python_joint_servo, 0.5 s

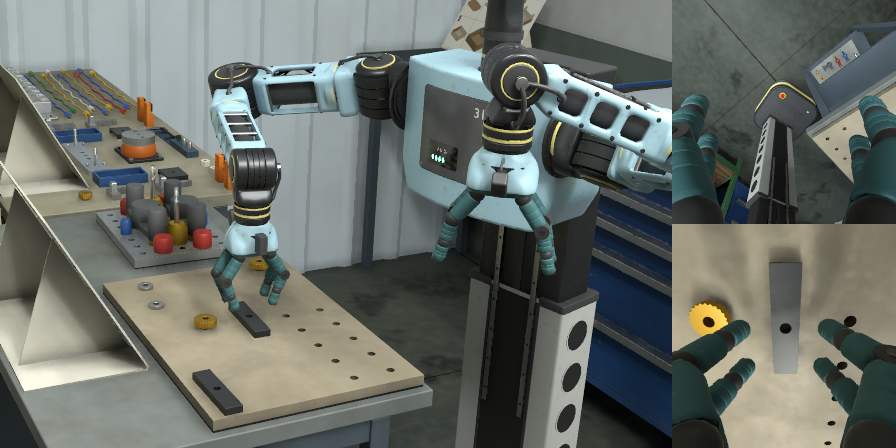R joints 73 64 -89 125 -105 82 79, 378 -218 70, 1 0 -100, -96 29 -1, 52, tips 18 -34 131, 19 34 131, -19 34 131, -19 -34 131. L joints 116 66 -91 102 106 -110 164, 433 317 334, 0 0 -100, 57 -82 0, 112, tips 19 66 131, 19 -66 131, -19 -66 131, -19 66 131. Torso joints 754. Base. Camera 1463 1096 831, -65 -67 -35, -73 68 5
right.servo_j([1.272, 1.124, -1.560, 2.188, -1.835, 1.427, 1.376])
right.gripper.move(0.052)
right.move_thumb(0.018, -0.034, 0.131)
right.move_index(0.019, 0.034, 0.131)
right.move_middle(-0.019, 0.034, 0.131)
right.move_ring(-0.019, -0.034, 0.131)
left.servo_j([2.028, 1.148, -1.580, 1.782, 1.851, -1.924, 2.857])
left.gripper.move(0.112)
left.move_thumb(0.019, 0.066, 0.131)
left.move_index(0.019, -0.066, 0.131)
left.move_middle(-0.019, -0.066, 0.131)
left.move_ring(-0.019, 0.066, 0.131)
torso.move(0.754)
base.move(0.000, 0.000, 0.000)

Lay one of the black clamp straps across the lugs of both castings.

right.servo_j([1.267, 1.131, -1.562, 2.186, -1.838, 1.421, 1.368])
right.gripper.move(0.051)
